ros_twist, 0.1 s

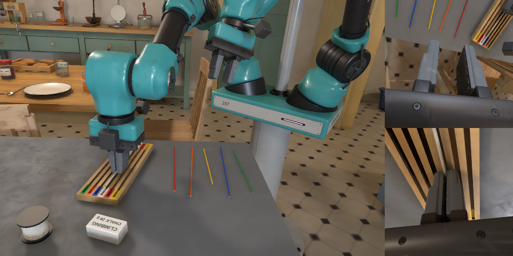R 810 -45 29, 1 0 -100, -46 89 0, 2. L 591 53 197, 40 2 -92, 72 -63 30, 24. Camera 1113 354 339, -74 -53 -42, -60 80 5

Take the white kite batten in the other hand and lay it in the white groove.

right_twist: {linear: {x: 0.000, y: 0.000, z: 0.000}, angular: {x: 0.00, y: 0.00, z: 0.00}}
right_gripper: {position: 0.000}
left_twist: {linear: {x: 0.000, y: 0.000, z: 0.000}, angular: {x: 0.00, y: 0.00, z: 0.00}}
left_gripper: {position: 0.024}
